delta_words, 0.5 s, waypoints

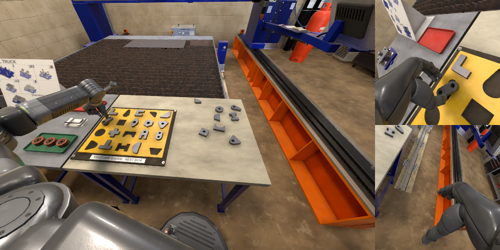R 487 327 86, 0 100 0, 34 0 94, 96, tips 15 -12 123, 21 106 124, 4 106 125, -13 107 122, -28 104 102. L -474 467 518, 0 100 0, 86 0 -52, 37, tips 15 -21 124, 24 -73 125, 6 -73 125, -10 -40 66, -21 -39 60. Base. Head 20 45. Camera 1390, -1 73 68, 100 1 0

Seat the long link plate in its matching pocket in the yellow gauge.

R right 0t500500500 L right 3 down 29 tipaway 1 cw 1 close 1t500500500i500500500m500500500r500500500l501500500 B500500500
